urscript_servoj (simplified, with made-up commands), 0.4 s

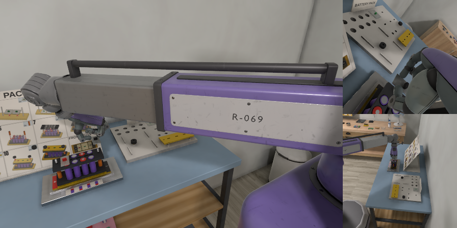R joints -39 87 228 -31 -107 121, 622 339 949, 0 0 -100, 8 -100 0, 2, tips 18 32 104, 19 64 104, 7 33 70, -8 28 64, -17 31 56. Torso joints 691. Base. Camera -9 409 1317, 79 -45 -42, -50 -87 0
servoj([-0.6843, 1.5148, 0.228, -0.5436, -1.8701, 2.1110])
rq_move(251)
set_thumb([0.018, 0.032, 0.104])
set_index([0.019, 0.064, 0.104])
set_middle([0.007, 0.033, 0.070])
set_ring([-0.008, 0.028, 0.064])
set_little([-0.017, 0.031, 0.056])
set_torso([0.691])
set_base([0.000, 0.000, 0.0000])

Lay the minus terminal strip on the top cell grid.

servoj([-0.7150, 1.4768, 0.237, -0.5209, -1.8526, 2.1581])
rq_move(255)
set_thumb([0.019, 0.038, 0.101])
set_index([0.020, 0.058, 0.102])
set_ring([-0.008, 0.028, 0.063])
set_little([-0.017, 0.031, 0.057])
